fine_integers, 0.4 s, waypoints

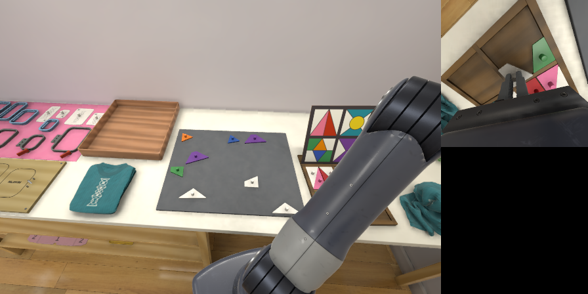R 252 -406 40, 0 0 -100, 59 80 0, 10. Base. Camera 17 130 690, 66 -19 -73, -28 -96 0
25163,-40605,4042,9829,29829,-70,978,0,0,0

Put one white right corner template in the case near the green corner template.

25299,-40638,3671,9821,29825,-72,21,-4,-9,0
